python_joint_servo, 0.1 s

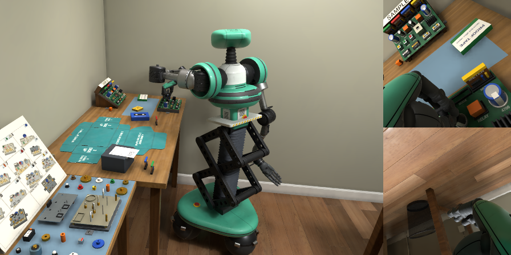R joints -21 8 0 48 0 -79 40, -201 -287 451, -95 32 -1, -20 -63 -75, 96, tips 15 -12 123, 21 106 124, 4 106 125, -13 107 122, -28 104 102. L joints 96 23 -97 96 54 -100 119, 539 67 868, 1 -1 -100, -70 -71 0, 0, tips 14 -42 124, 23 -50 125, 6 -51 125, -10 -41 61, -21 -40 55. Torso joints 211. Base. Camera -1057 1303 1546, 67 -62 -41, -66 -75 7
right.servo_j([-0.372, 0.140, -0.008, 0.829, -0.002, -1.378, 0.706])
right.gripper.move(0.096)
right.move_thumb(0.015, -0.012, 0.123)
right.move_index(0.021, 0.106, 0.124)
right.move_middle(0.004, 0.106, 0.125)
right.move_ring(-0.013, 0.107, 0.122)
right.move_little(-0.028, 0.104, 0.102)
left.servo_j([1.679, 0.402, -1.687, 1.680, 0.939, -1.751, 2.071])
left.gripper.move(0.000)
left.move_thumb(0.014, -0.042, 0.124)
left.move_index(0.023, -0.050, 0.125)
left.move_middle(0.006, -0.051, 0.125)
left.move_ring(-0.010, -0.041, 0.061)
left.move_little(-0.021, -0.040, 0.055)
torso.move(0.211)
base.move(0.000, 0.000, 0.000)

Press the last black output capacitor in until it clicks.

right.servo_j([-0.375, 0.140, -0.008, 0.842, -0.002, -1.389, 0.706])
left.servo_j([1.656, 0.396, -1.704, 1.654, 0.926, -1.725, 2.065])
left.move_thumb(0.017, -0.054, 0.120)
left.move_index(0.022, -0.045, 0.123)
left.move_middle(0.005, -0.046, 0.123)
left.move_ring(-0.010, -0.041, 0.059)
left.move_little(-0.021, -0.041, 0.054)
torso.move(0.210)
